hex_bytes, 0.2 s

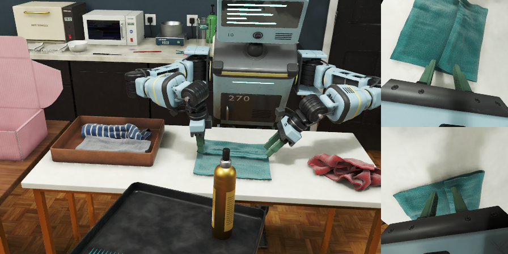R 42 626 1177, 12 98 13, 11 -15 98, 33. L 278 629 1153, -62 78 6, 6 -3 100, 40. Base. Camera 1477, 0 43 90, 100 -1 0

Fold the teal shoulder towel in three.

7F67C777985C81E7F8B3283C7B577A80B7A88D7A2F800800800
